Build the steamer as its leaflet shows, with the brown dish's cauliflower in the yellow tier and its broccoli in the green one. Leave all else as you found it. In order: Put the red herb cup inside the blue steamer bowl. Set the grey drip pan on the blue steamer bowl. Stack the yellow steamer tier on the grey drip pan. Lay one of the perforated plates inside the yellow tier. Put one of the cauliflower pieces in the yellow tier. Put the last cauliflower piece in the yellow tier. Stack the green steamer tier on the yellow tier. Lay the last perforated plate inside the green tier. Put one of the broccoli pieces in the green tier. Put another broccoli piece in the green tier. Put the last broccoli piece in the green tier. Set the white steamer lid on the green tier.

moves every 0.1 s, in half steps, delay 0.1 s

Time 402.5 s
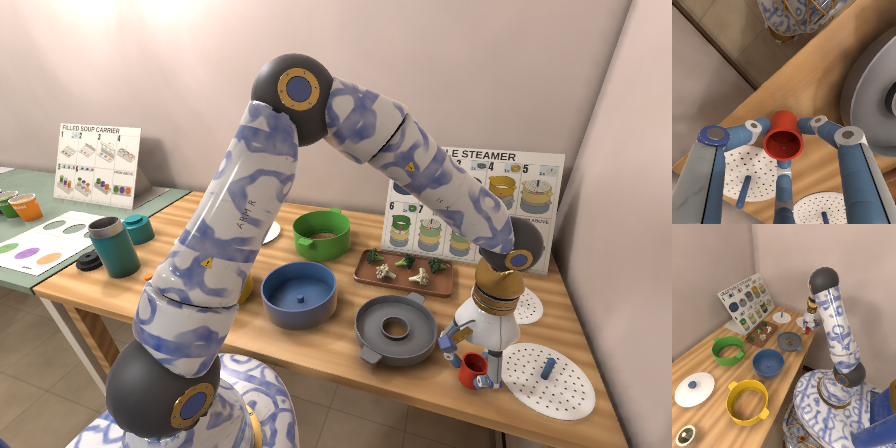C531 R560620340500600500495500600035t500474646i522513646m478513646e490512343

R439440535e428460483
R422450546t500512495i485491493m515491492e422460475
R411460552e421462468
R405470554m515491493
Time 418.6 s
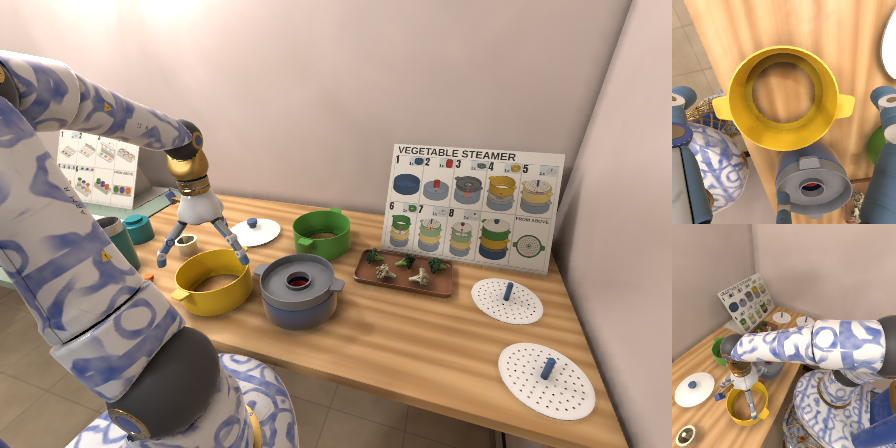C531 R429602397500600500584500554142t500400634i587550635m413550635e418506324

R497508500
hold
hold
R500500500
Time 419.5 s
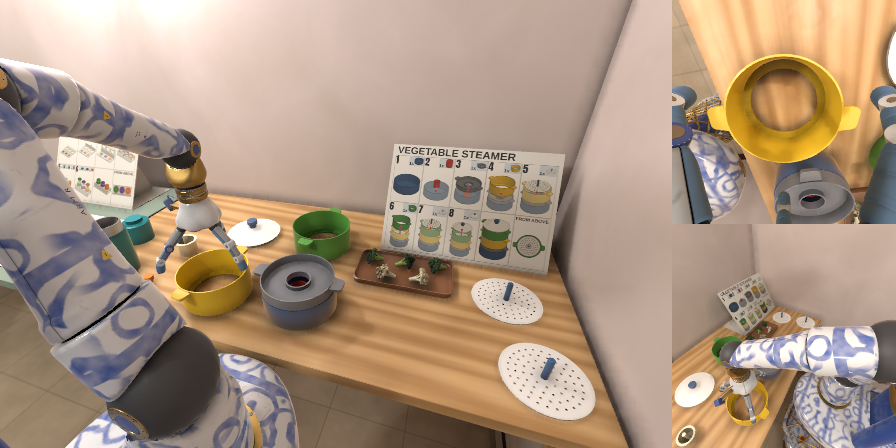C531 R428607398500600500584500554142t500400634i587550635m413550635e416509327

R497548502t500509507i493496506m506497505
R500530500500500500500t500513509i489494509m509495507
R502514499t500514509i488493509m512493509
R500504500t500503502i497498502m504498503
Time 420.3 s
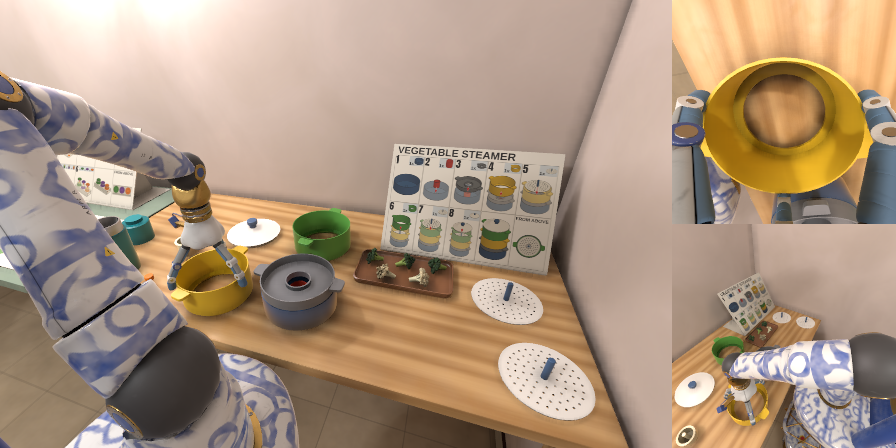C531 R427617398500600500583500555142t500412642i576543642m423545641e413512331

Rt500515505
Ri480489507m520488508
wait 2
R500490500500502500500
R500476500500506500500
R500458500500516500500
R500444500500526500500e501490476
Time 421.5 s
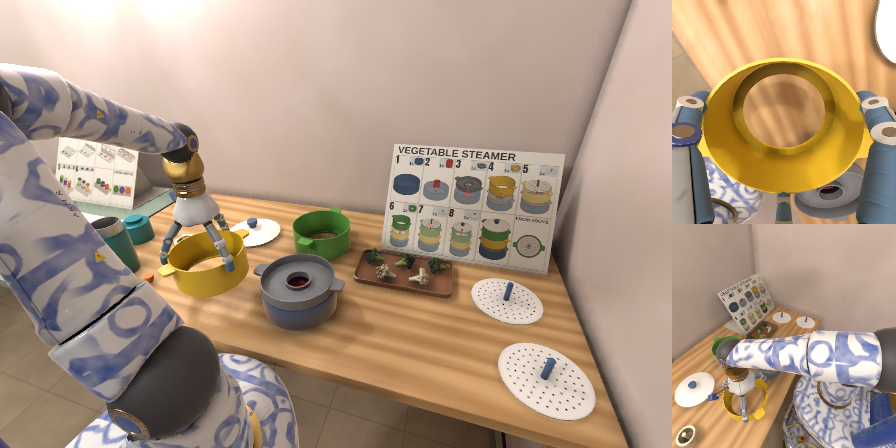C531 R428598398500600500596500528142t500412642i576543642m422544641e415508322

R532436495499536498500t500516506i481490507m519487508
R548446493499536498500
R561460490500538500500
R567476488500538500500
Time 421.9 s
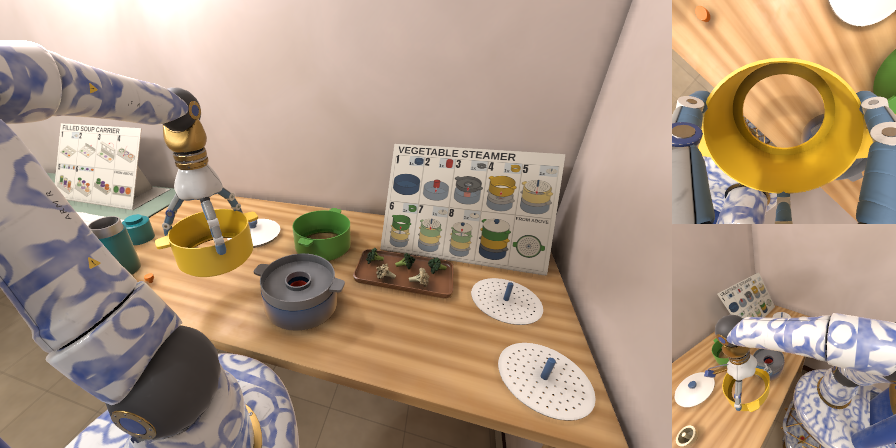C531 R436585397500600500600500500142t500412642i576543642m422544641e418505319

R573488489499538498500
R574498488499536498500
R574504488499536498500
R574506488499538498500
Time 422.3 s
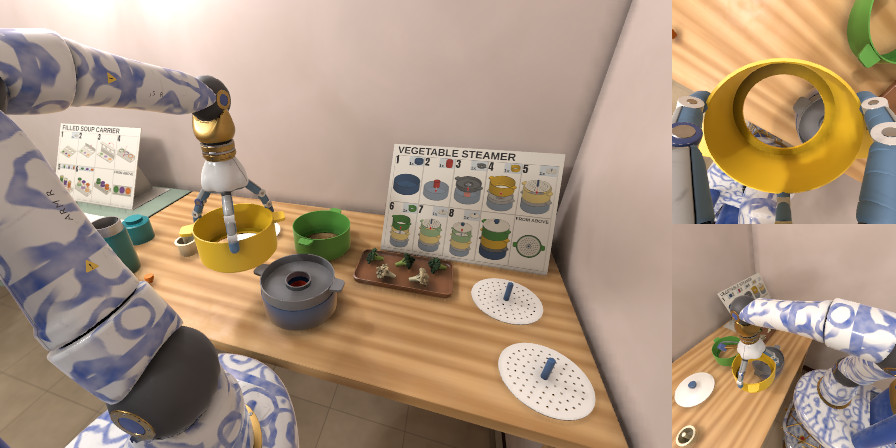C531 R452583394500600500596500471142t500412642i576544642m422544641e420505322

R573508489500538500500i483489507
R571508487500536500500
R570512488500536497500
R565516489500534497500
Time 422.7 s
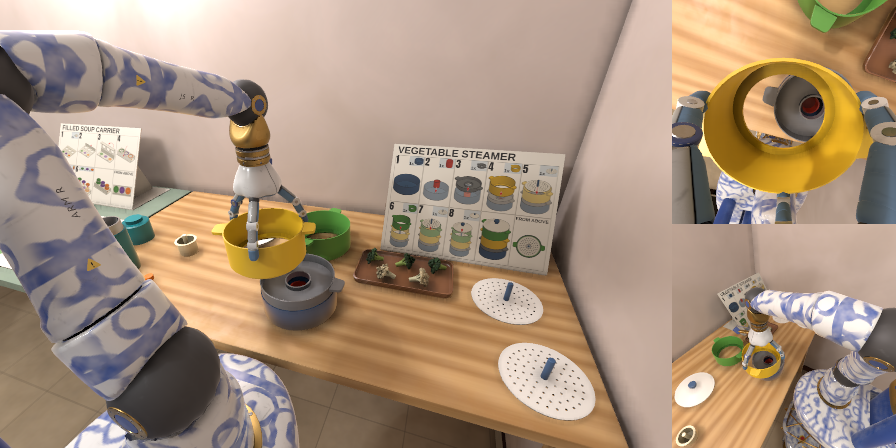C531 R468586391499600500584501445142t500412642i576543642m422544641e422506327

R552520492500528500500
R538522493500524500500
R520518497500516497500
R507510499500508497500
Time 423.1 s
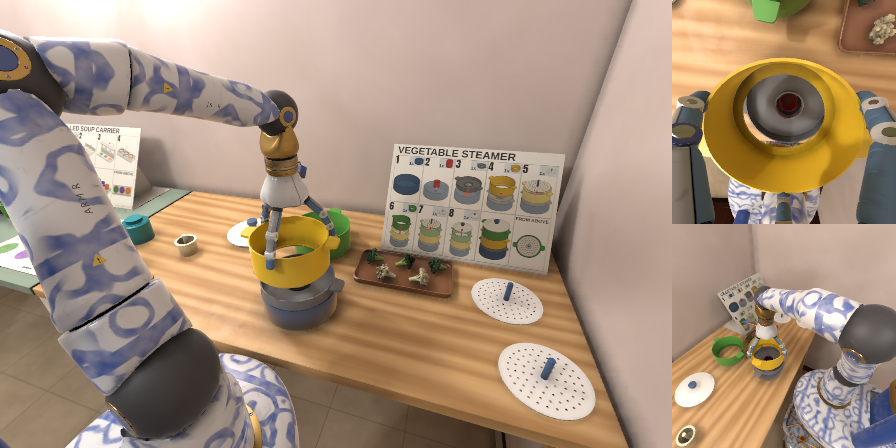C531 R479590389499600500570500429142t500412642i576543642m422544641e424507333

R502506499500504500500
hold
hold
R500500500
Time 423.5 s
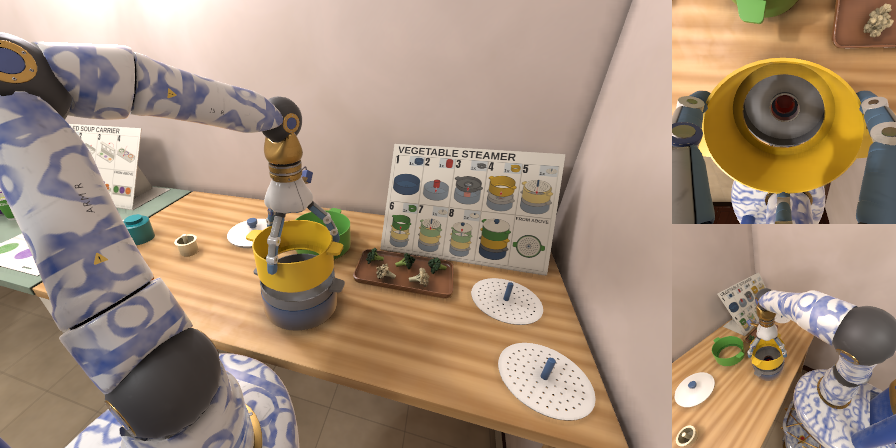C531 R479592389500600500568500427142t500412642i576543642m422544641e424507334

hold
hold
hold
R502508499
R503518498
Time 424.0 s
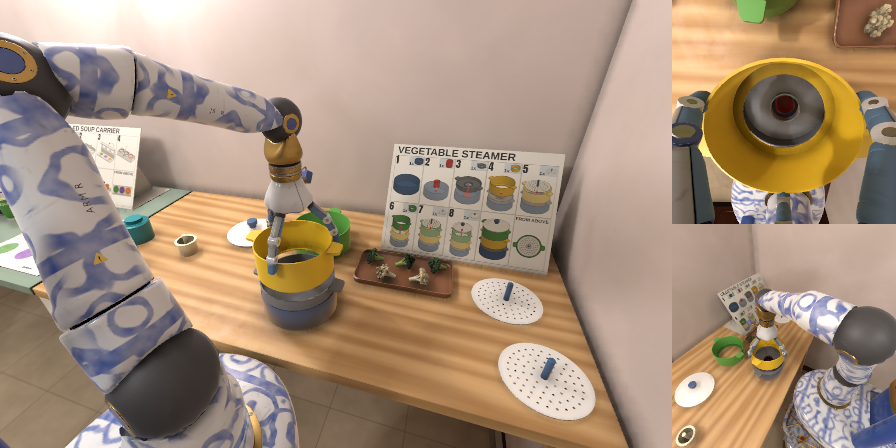C531 R479592389500600500568500427142t500412642i576543642m422544641e424507334

R503522498
R502524499
R500518500
R500510500
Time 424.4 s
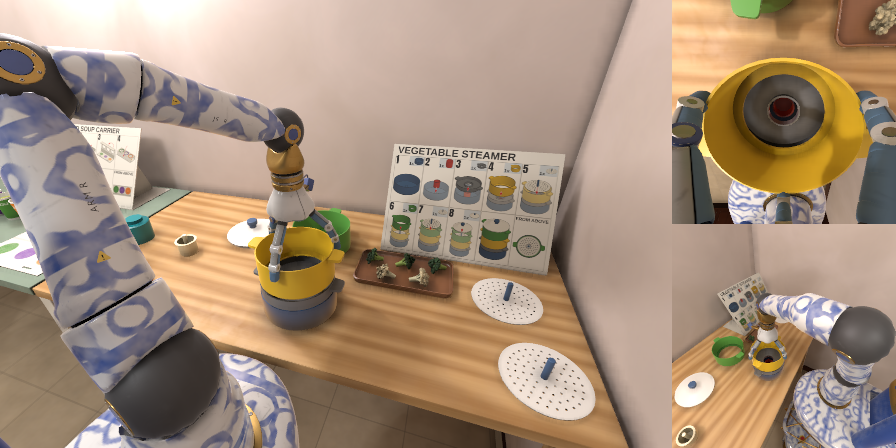C531 R479597389500600500568500427142t500412642i576543642m422544641e424508336

R500504500t499517506i484489507m519487508
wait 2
Rt499508504i492495504m509494505
R500500500t500499500i499500500m500500501
Rt500499499i500500499m499500499
Rt500499499i501501499m499500499
Rt500499499i502501499m499500499
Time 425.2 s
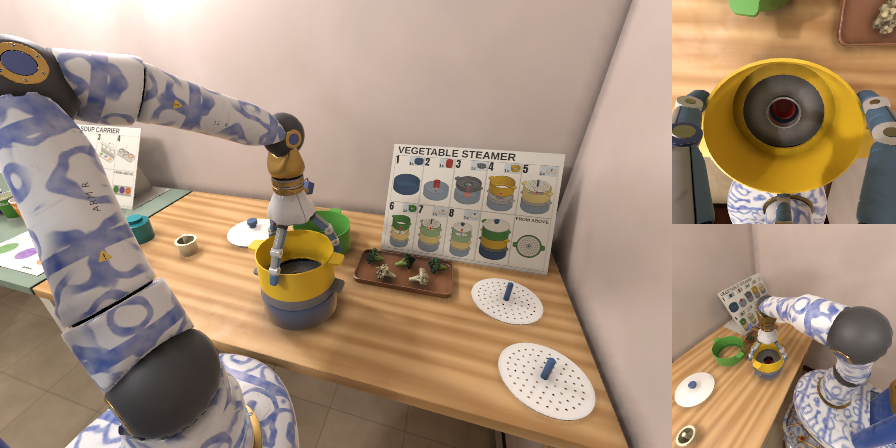C531 R479598389500600500568500427142t500409641i578545641m419546640e424508336

Rt500498498i502501498m498501498
Rt500489492i509505494m492505494
Rt500490493m492506494
R500490500i507505495m495504496
R500476500
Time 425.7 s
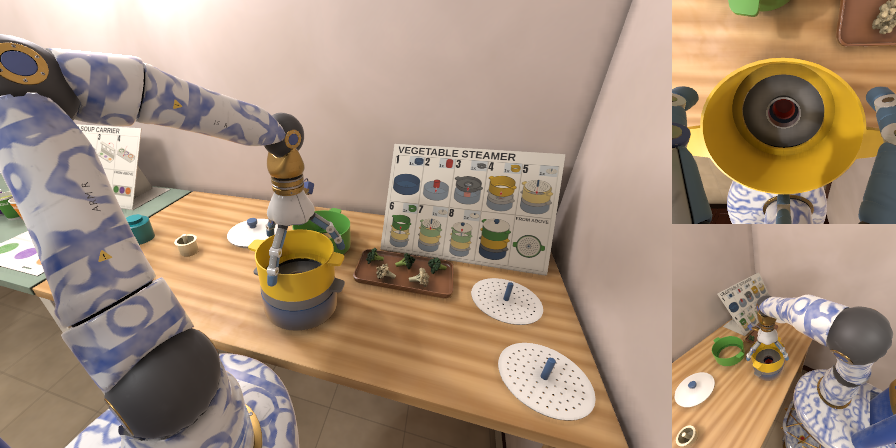C531 R479597389500600500568500427142t500399634i586549635m412551634e424508336

R507458499
R520446500t500502502i499499500m501500500
R547452501500500497500t500508506i494496505m506497504
R575468502t500512509i490494508m510494508
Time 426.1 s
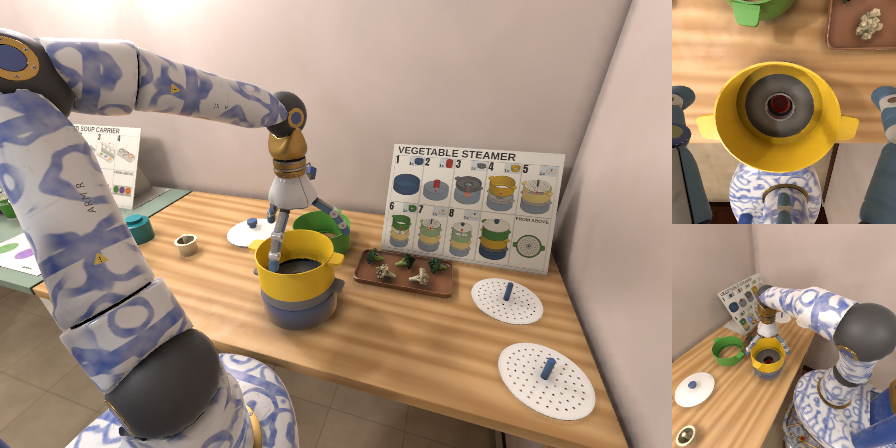C531 R485587389501600501568500427142t500401635i586549635m414550635e427506334

R595488502t500512508i491495508m510494508
R606504503502500499500t500511507i490495507m510494507
R609514503t500509505i490494506m510494506e560512557
R608520502502500496500t500508503i489494504m509495504e560520560
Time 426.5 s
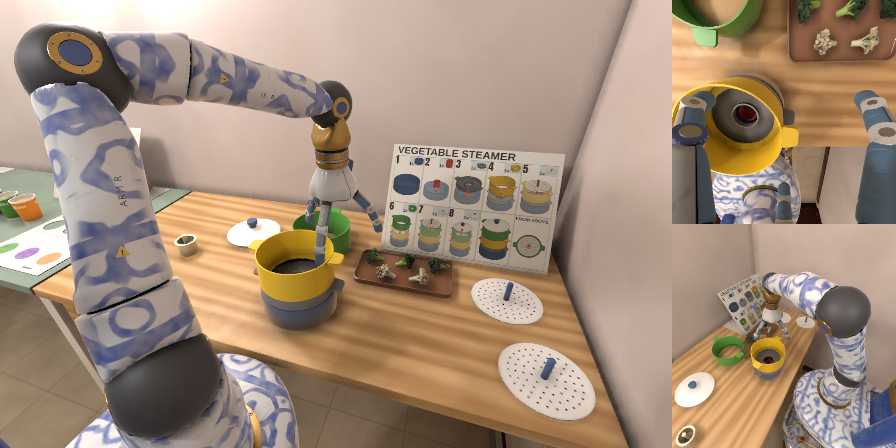C531 R507587389501600501568500427142t500415645i574543644m426543644e440507345

R609524503t500507502i491494502m508496503e563524557
R609524503503500498500t500506501i491495501m508495502e570528554
R609524503505500496500t500504500i490494500m511494501e572532550
R608524502t500505500i490494500m511494500
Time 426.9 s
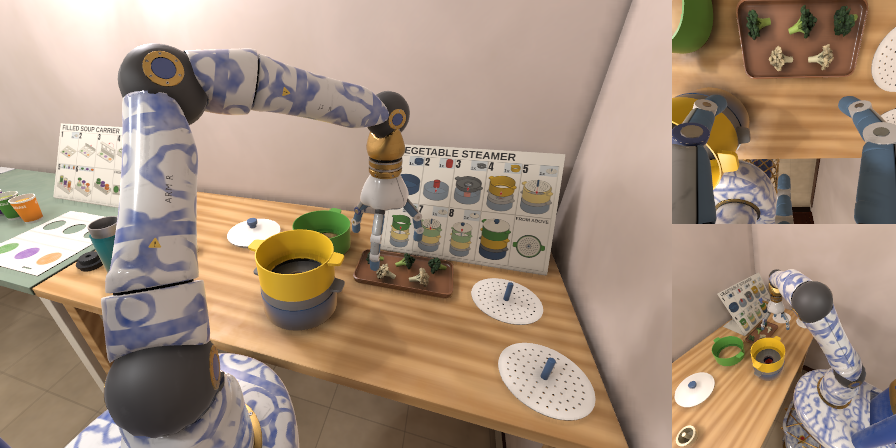C531 R531592390503600502568499427132t500424647i562536647m436537647e456513357

R608524502502500496500t500509500i490494500m509494500
R609526503502500496500t500509500i490494500m509494500
R609526503503500495500t500509500i490494500m510494500
R609524503t500507500i490494500m510495500
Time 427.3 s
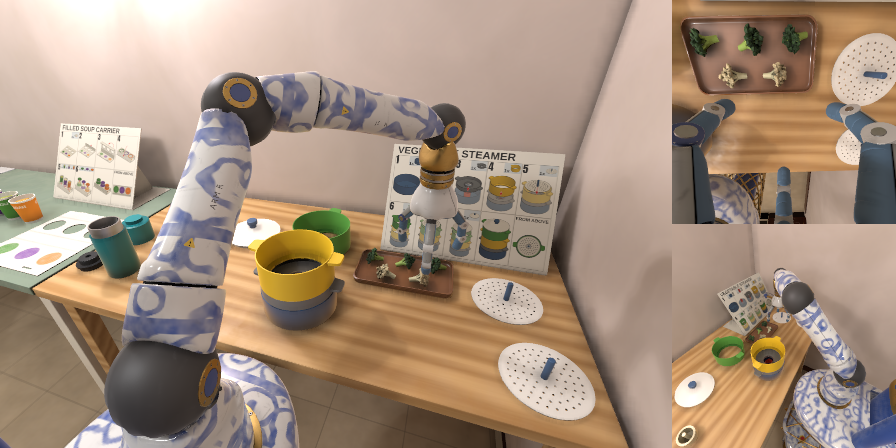C531 R555597390505600502568499427106t500434647i550528647m448529647e476523364

R609524503t500508500i490494500m510495500
R609526503503500495500t500509500i490494500m510494500
R606526503t500509500i490494500m510494500
R601526502t500509500i489494500m510494500
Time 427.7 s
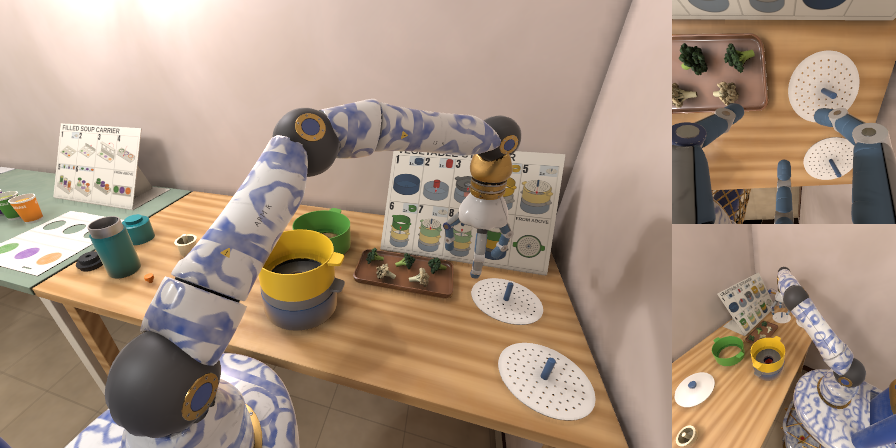C531 R579602390507600503568498427081t500444647i538521647m460523647e498536364

R586530503503500498500t500509500i489494500m511494500
R564534503t500509500i489494500m511494500
R539530505t500511500i489494500m511494500
R518524504503498498500t500512500i495497500m511494500
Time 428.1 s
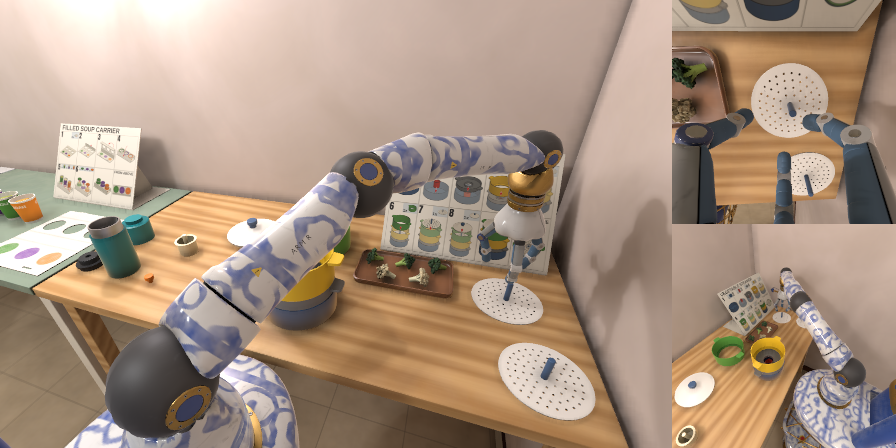C531 R594609390507600504568498427054t500456647i525515647m473516647e514549359

R505514503t500513500i495497500m505497500
R500504503500500497500t500513500i497498500m504497500
Rt500511499i499499499m501499499
Rt500504498i493496497m507495497
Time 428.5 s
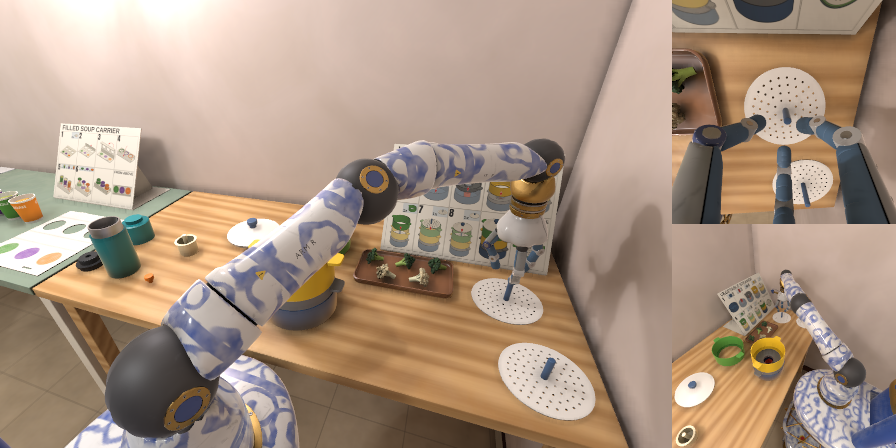C531 R595611390509600505568498427035t500472647i521512647m479512647e513549359

R500500500t500502500i499500500m501499500
R504508502502500499500t500502500i498499500m502499500
R508518501503500498500t500509498i493496497m508496497e498510507
R511534501503500495500t500501500i501501500m499501500
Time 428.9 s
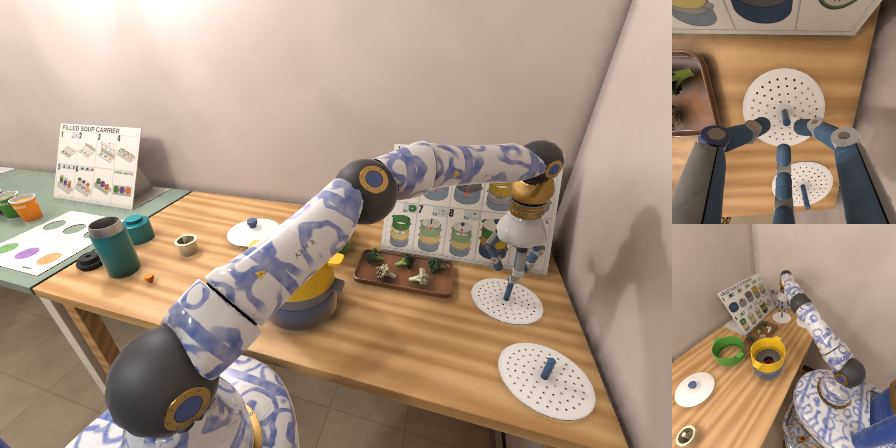C531 R596612391509599506568498427027t500476646i517510645m483510646e513550360

R510546503503500495500t500501500i499499500m502499500
R506540501t500504499i495497498m505497498
R503528500t500502500i499500501m501499501
R500514500t500507501i496498502m505497502
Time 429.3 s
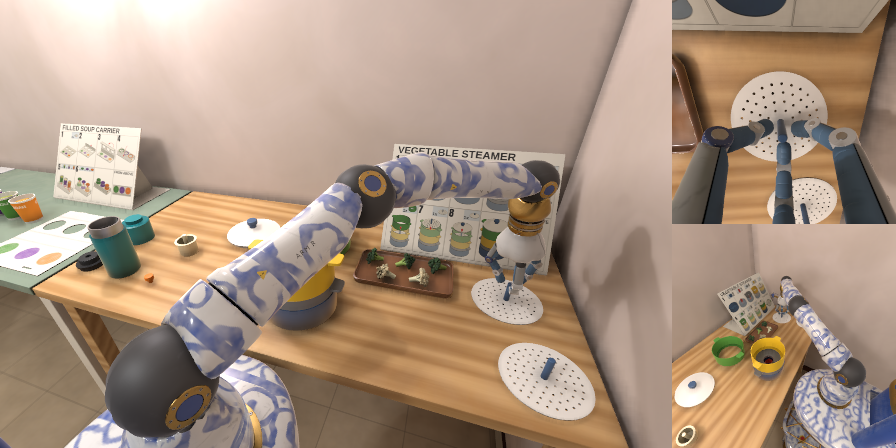C531 R597621391511599507568497427018t500480645i513508644m487508644e513553361

Rt500509501i496498502m500500502
Rt500509501i498498501m503498501
Rt500505500i496497500m505497500
Rt500499500i496498500m501500500
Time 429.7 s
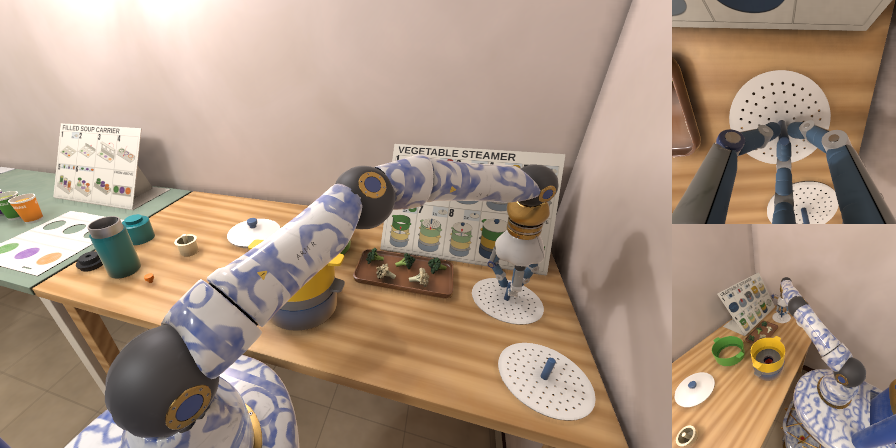C531 R597621391512599507568497427010t500488647i512506647m488507647e513553361

R500500500i495498500
Rt500506497i495497497m507496496
Rt500512495i489494492m514492492
Rt500512495i489494492m515491492
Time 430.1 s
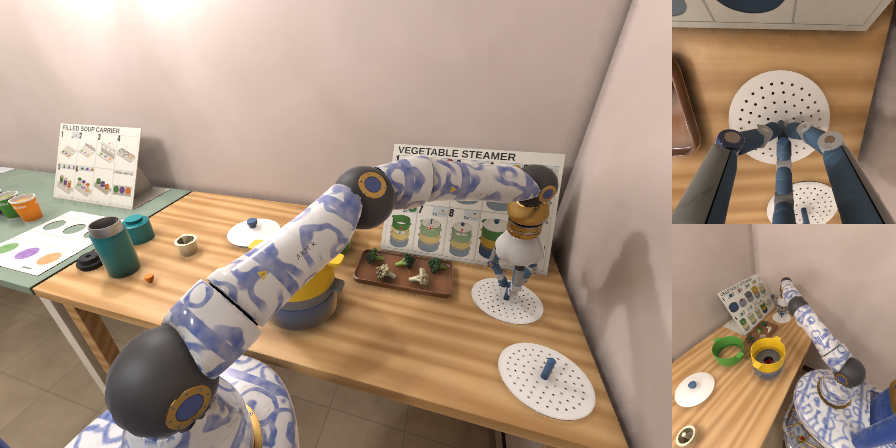C531 R597621391512599507568497427007t500488646i509505646m489507647e513553361

Rt500512495i486493491m516490491
hold
hold
Rt500511494
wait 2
R500490500
R498476501
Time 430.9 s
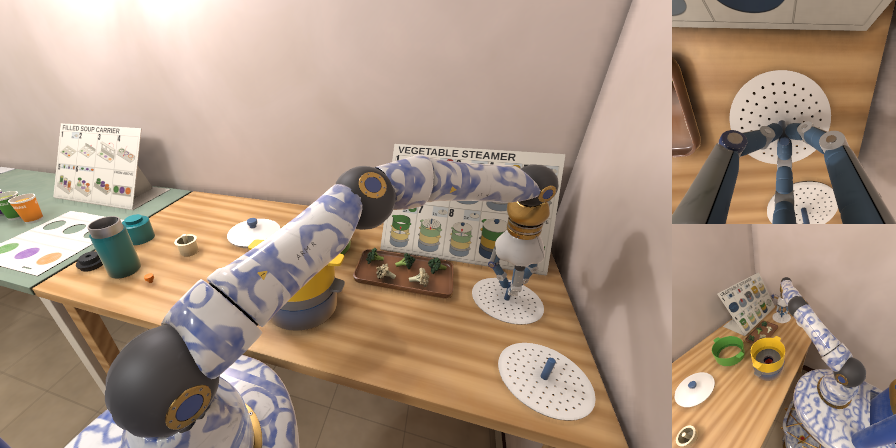C531 R597621391512599507568497427007t500489646i509505646m489507647e513553361

R490454500
R476434499
R453424499t500512494m517490489
R433424499t500513493i484491490m519489487
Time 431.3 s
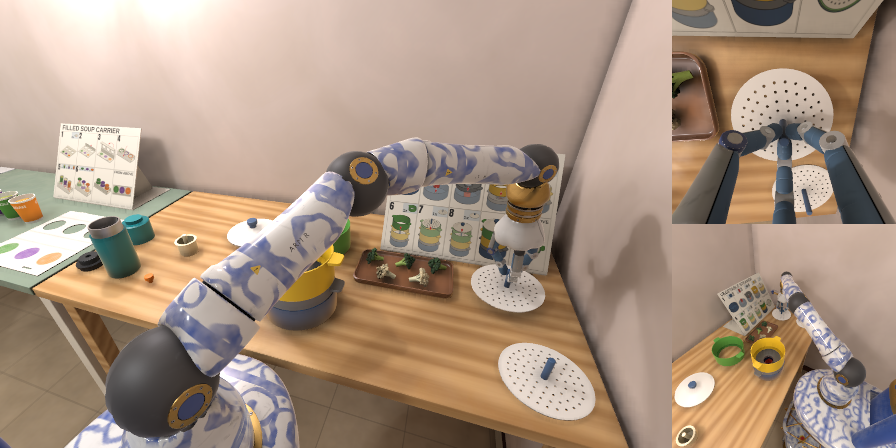C531 R592608391512599508568498427006t500489646i509505646m489507647e507543362

R418432499t500515492i482490488m521487486e416430515
R408442499t500515491i481490487m522487485
R402452498
R399458498
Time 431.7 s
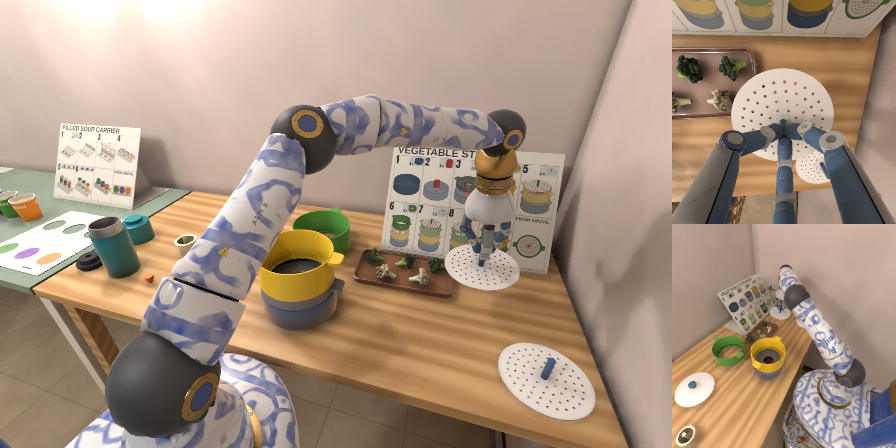C531 R572595391512599508568498427006t500490646i509505646m490507647e487527364

R396464497
R396466497
R396468497e409458475
R396468497
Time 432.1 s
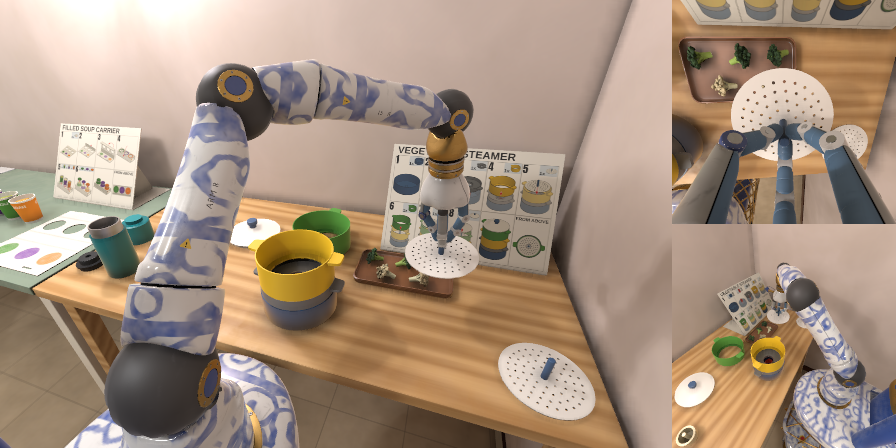C531 R550588390512599509568498427006t500490646i509505646m490507647e466515359

R395470499
R396470497497500500500
R394468497
R394468497i481491488e427476446
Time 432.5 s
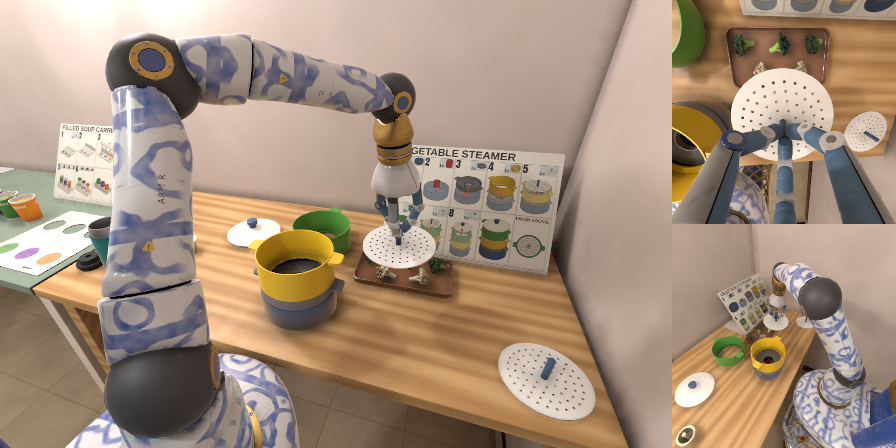C531 R527581390513599508568497427006t500490646i509505646m490507647e448507347

R396470497
R395470499
R395472499
R394476497
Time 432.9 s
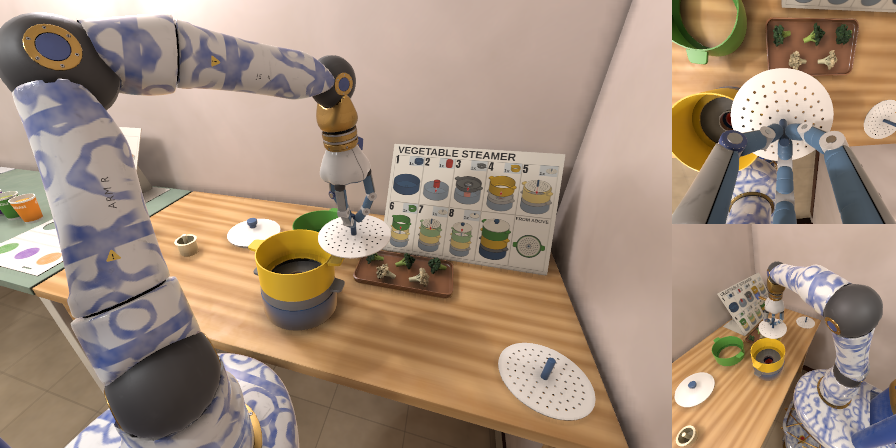C531 R504575389512599508568497427006t500490646i509505646m490507647e433504334

R396486497
R402496498
R420514499
R446530499
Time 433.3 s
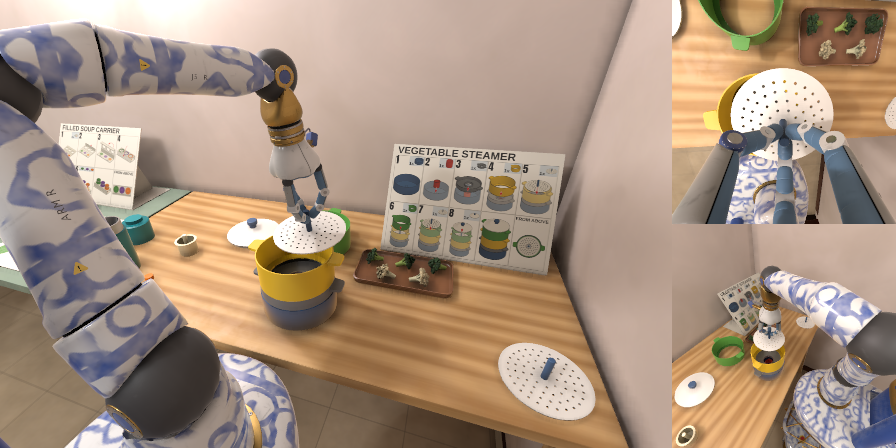C531 R483575389512599508568497427006t500490646i509505646m490507647e418508327

R473530501
R490522500t501514493i483493490m520487486
R497512500t501512494i485494492m519488488
R498504501t501510495i487495493m517490489
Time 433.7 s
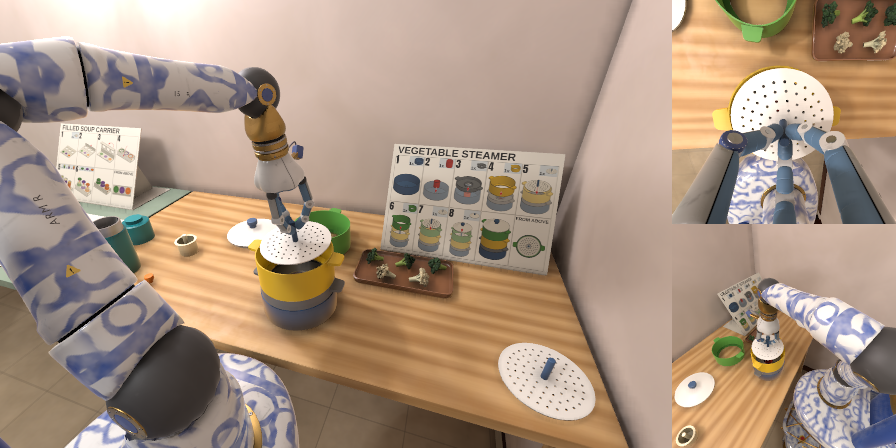C531 R479580389512599507568497427006t500490646i509506646m490507647e415509327

Rt501510495
Rt501511495
R502500499
hold
